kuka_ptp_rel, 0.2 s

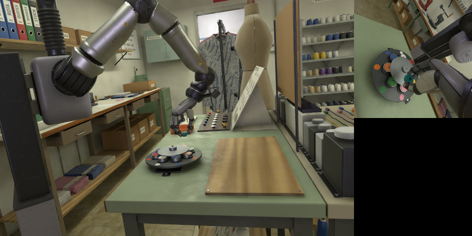R joints 138 20 -6 101 -11 -72 -172, 361 -265 85, -1 0 -100, -97 26 1, 17, tips 12 25 104, 20 54 105, 4 55 105, -8 36 47. Torso joints 805. Base. Camera -76 -975 304, 49 85 -20, 85 -52 -11

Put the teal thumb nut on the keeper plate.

PTP_REL {A1 2.76, A2 2.95, A3 2.87, A4 7.81, A5 -10.78, A6 3.24, A7 0.85}
GRIP(1.9)
